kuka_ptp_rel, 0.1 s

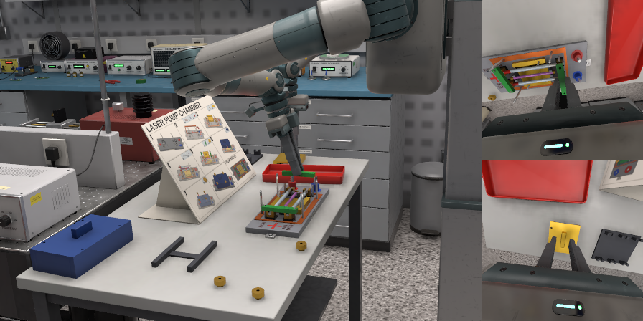R joints 79 62 -111 118 -111 65 -31, 466 -354 71, 0 0 -100, 100 5 0, 32. L joints 76 13 -108 115 -95 73 103, 339 -21 93, -29 0 -96, 0 -100 0, 15. Torso joints 875. Base. Camera -133 1546 633, 36 -88 -29, -93 -36 -5

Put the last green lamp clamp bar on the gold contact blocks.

L: PTP_REL {A1 -0.06, A2 -0.04, A3 -0.03, A4 -0.24, A5 0.00, A6 -0.04, A7 -0.19}
L: GRIP(8.0)
